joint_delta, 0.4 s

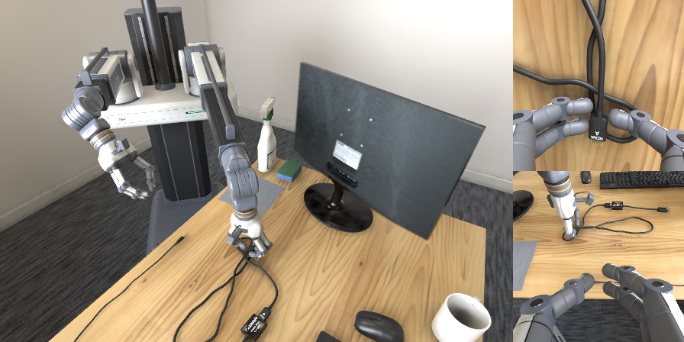R joints -2 92 52 35 -62 36, 637 -25 195, 47 52 -71, 74 -67 0, 9, tips 0 -13 146, 12 12 147, -12 12 147. L joints 4 82 274 -2 -80 43, 742 223 9, 2 4 -100, -69 -73 -4, 17, tips 0 19 129, 12 -14 130, -12 -18 130. Torso joints 596. Camera 1268 141 680, -79 16 -59, 20 98 -1

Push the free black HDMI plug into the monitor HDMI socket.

R500500500500500500501t500500500i500501500m500501500 L500500500500500500508t500504500i500493500m500496500
